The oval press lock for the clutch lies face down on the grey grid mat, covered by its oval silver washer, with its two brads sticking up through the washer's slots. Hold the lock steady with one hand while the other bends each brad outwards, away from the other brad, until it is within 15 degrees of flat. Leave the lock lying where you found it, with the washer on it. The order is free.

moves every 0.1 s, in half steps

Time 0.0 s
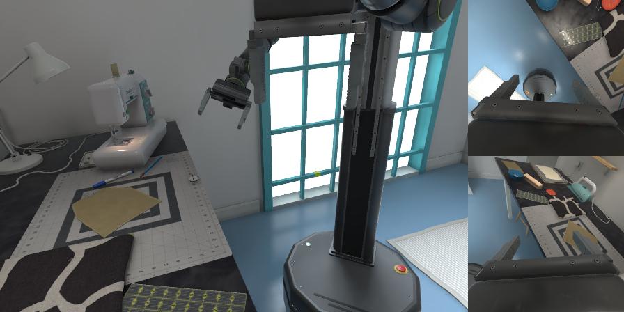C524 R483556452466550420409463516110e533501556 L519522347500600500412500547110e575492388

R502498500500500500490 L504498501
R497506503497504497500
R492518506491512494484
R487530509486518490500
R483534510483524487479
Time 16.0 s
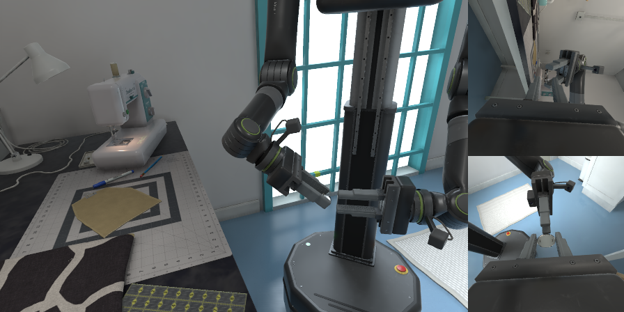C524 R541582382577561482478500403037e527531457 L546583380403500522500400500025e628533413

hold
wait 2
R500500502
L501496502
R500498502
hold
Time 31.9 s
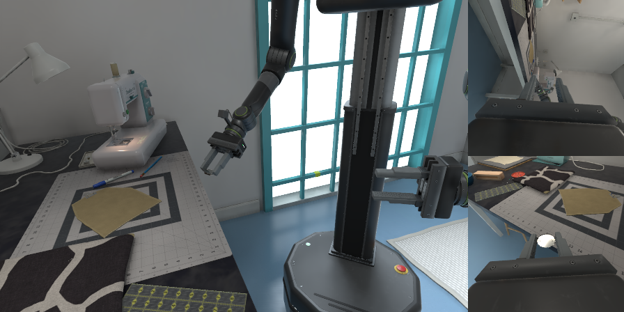C524 R471593444443550435423495563037e539524528 L562572377403500522500400500040e643535421

R464516538501538494500
R466516537502538492500
R469516535501538494500
R471518532501536494500
R474518531502536492500
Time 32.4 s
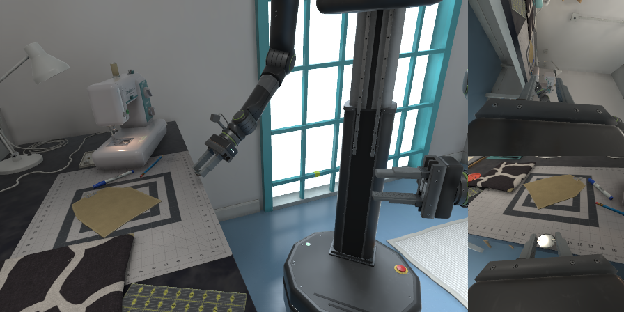C524 R461598454428555459449499586037e538526525 L562572376403500522500400500040e643535421

R477518527502538492500
R480518524502538492500
R483520520502534492500
R488522516501524494500
R491522512501512496500
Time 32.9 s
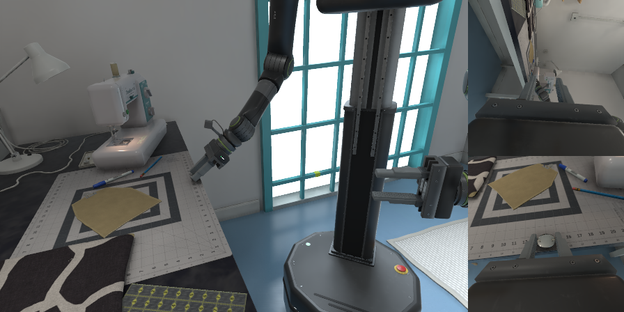C524 R456604459423561481476500597037e536529518 L562572376403500522500400500040e643535421

R496516509
R499508504500502500500
hold
R502500500
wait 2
R500502500500500500523
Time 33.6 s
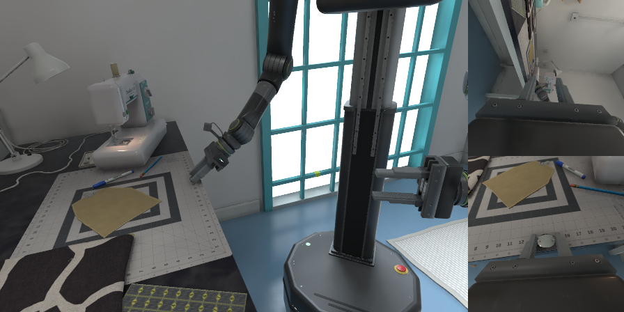C524 R456606460423561482478500597037e534530516 L562572377403500522500400500040e643535421

hold
hold
hold
hold
hold
R503498505
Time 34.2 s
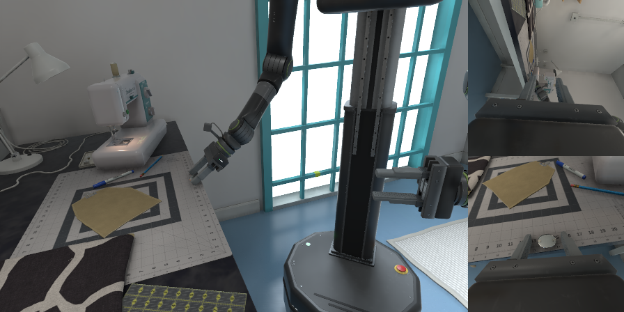C524 R455606459423561482478500597060e534530516 L562572376403500522500400500040e643535421

R505490505
R510476502
R519458505
R531446508
R537440509
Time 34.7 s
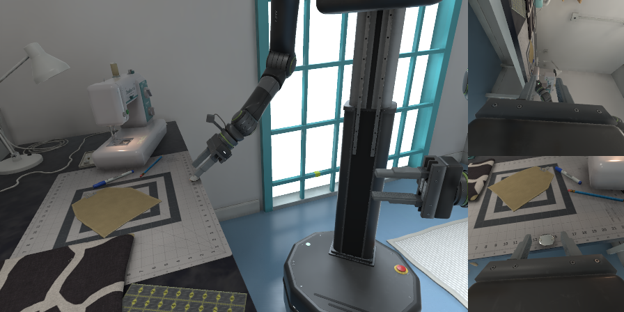C524 R459598461423561483478500597060e539528522 L561572376403500522500400500040e643535421

R539442510
R531454508
R521468505
R510484502
hold
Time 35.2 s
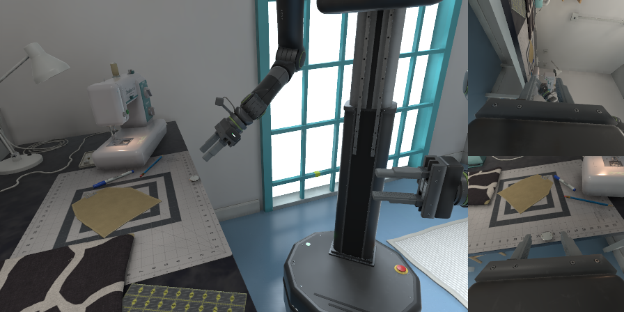C524 R466587462423561482478500597060e547525527 L562572377403500522500400500040e643535421

hold
hold
hold
hold
hold
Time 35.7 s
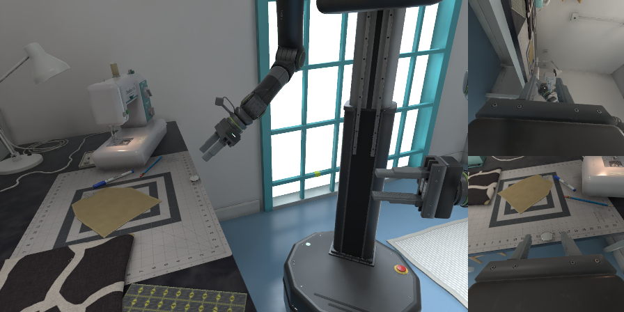C524 R466587462423561482478500597060e547525527 L562572376403500522500400500040e643535421

hold
hold
hold
hold
hold
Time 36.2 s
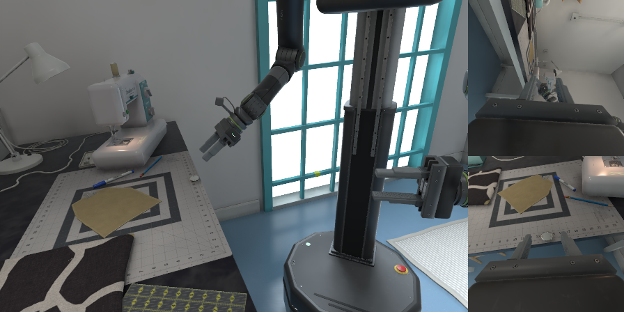C524 R466587462423561482478500597060e547525527 L562572376403500522500400500040e643535421

done
